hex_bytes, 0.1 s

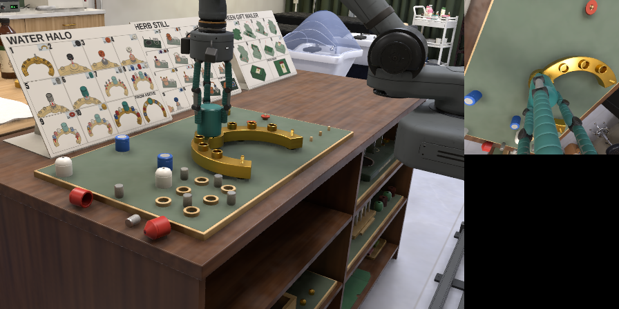R -40 333 1155, 0 100 0, 72 0 70, 57. Base. Camera 426, 1 35 94, 100 -4 0

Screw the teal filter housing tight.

8008008008007F5A69971800800800
